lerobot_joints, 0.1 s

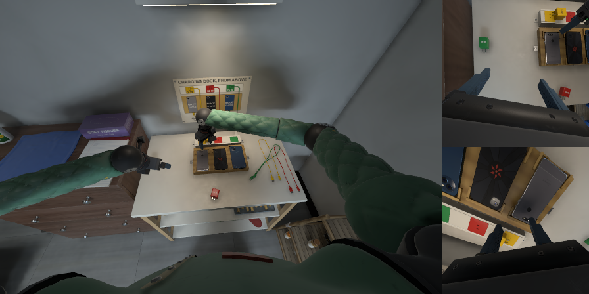R joints 60 25 -81 93 62 -84 27, 752 17 901, 3 4 -100, -65 76 1, 56. L joints 44 65 -71 137 -144 72 59, 567 240 1001, 46 -12 -88, -26 -96 0, 102. Torso joints 856. Base. Head -6 50. Camera 140 -4 1610, 63 -7 -77, -10 -99 0
{"right_j1.pos": 60.1, "right_j2.pos": 25.1, "right_j3.pos": -81.3, "right_j4.pos": 93.2, "right_j5.pos": 61.9, "right_j6.pos": -84.0, "right_j7.pos": 26.5, "right_grip.pos": 50, "left_j1.pos": 43.9, "left_j2.pos": 65.1, "left_j3.pos": -70.8, "left_j4.pos": 137.5, "left_j5.pos": -143.9, "left_j6.pos": 72.0, "left_j7.pos": 58.8, "left_grip.pos": 92, "t1.pos": 856.1, "forward.pos": 0.0, "left.pos": 0.0, "turn_left.pos": 0.0, "pan.pos": -6.0, "tilt.pos": 50.0}

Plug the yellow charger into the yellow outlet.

{"right_j1.pos": 59.8, "right_j2.pos": 27.3, "right_j3.pos": -81.2, "right_j4.pos": 93.6, "right_j5.pos": 61.5, "right_j6.pos": -75.9, "right_j7.pos": 10.4, "right_grip.pos": 50, "left_j1.pos": 43.9, "left_j2.pos": 65.1, "left_j3.pos": -70.8, "left_j4.pos": 137.5, "left_j5.pos": -143.9, "left_j6.pos": 72.0, "left_j7.pos": 58.8, "left_grip.pos": 92, "t1.pos": 856.1, "forward.pos": 0.1, "left.pos": 0.1, "turn_left.pos": 0.0, "pan.pos": -6.0, "tilt.pos": 49.9}
